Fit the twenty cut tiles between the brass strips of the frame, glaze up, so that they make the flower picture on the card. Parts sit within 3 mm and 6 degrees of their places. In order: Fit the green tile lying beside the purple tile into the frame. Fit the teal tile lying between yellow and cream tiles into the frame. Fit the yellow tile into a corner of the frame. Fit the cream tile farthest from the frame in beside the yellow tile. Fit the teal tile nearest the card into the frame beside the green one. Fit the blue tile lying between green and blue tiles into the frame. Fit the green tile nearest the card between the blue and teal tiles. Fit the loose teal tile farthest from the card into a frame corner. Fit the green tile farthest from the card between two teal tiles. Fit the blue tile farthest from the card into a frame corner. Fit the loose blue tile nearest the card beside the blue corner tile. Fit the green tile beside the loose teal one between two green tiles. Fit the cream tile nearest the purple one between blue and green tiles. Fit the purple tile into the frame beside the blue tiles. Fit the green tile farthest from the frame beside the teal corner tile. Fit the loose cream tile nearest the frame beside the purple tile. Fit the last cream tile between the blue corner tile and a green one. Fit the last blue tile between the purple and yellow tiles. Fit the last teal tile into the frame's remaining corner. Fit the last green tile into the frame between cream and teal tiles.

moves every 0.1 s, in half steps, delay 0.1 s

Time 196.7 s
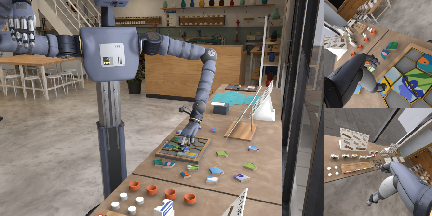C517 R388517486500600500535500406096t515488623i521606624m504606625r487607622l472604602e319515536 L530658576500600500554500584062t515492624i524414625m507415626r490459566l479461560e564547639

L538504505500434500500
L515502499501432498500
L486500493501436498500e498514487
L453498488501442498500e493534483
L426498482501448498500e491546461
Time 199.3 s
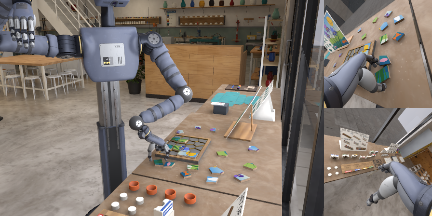C517 R388517486500600500535500406096t515488623i521606624m504606625r487607622l472604602e319515536 L492668564500600500401500485062t515492624i524414625m507415626r490459566l479461560e527594605

L498526499
L500518500500502500500
L501518503
Li501501501
Li501502501
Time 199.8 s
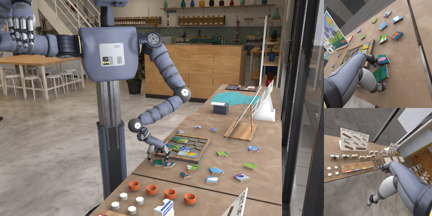C517 R387517487500600500535500406096t515488623i521606624m504606625r487607622l472604602e319515536 L492670564502600499401502486063t515492624i523413625m507415626r490459566l479461560e525595604

hold
hold
Li501501501
hold
L502512501i501502502
L502504501
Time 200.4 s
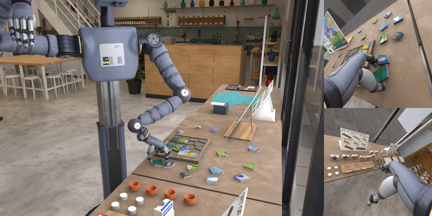C517 R387517486500600500535500406096t515488623i521606624m504606625r487607622l472604602e319515536 L492670564503600499401503486063t515492624i523414625m507415626r490459566l479461560e525595604

L502490501
L502470501e520486499
L502456501i500500499e521484495
L500458500
L500472500i499499499
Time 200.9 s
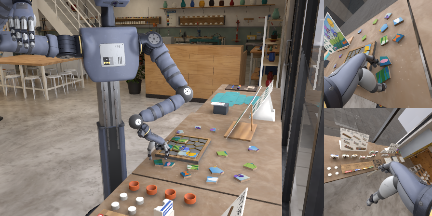C517 R388517486500600500535500406096t515488623i521606624m504606625r487607622l472604602e319515536 L492663564500600500401500486062t515492624i524416626m507415626r490459566l479461560e529592604

hold
Li500499500
hold
hold
hold
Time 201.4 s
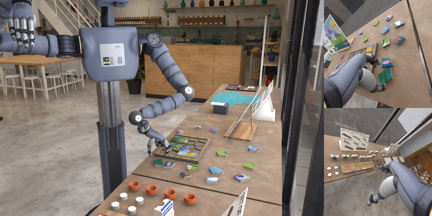C517 R388517486500600500535500406096t515488623i521606624m504606625r487607622l472604602e319515536 L492661564500600500401500486062t515492624i524414626m507415626r490459566l479461560e529592604

L499500504
L503498514500506500500
L511496527500512500500
L521504548500520500500
L525514560500526500500
